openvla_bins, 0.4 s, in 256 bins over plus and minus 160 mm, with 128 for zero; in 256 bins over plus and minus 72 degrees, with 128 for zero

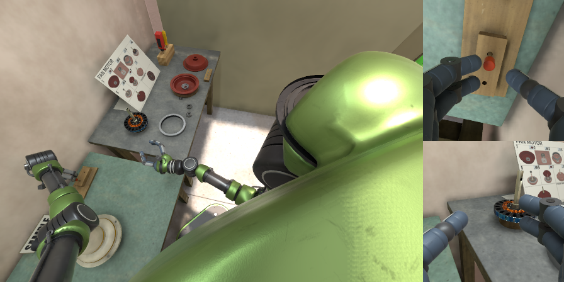R -306 36 772, -75 -59 29, 65 -72 24, 50, tips 0 -34 145, 12 32 147, -12 33 146. L -724 186 818, 0 49 87, -100 -1 0, 24, tips 0 21 145, 12 -20 147, -12 -20 147. Base. Camera 912, 0 -49 -87

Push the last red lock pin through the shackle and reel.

128 128 128 128 128 128 101 128 128 128 128 128 128 128 128 128 129 134 141 128 128 128 31 128 124 127 128 132 128 128 132 128 128 128 128
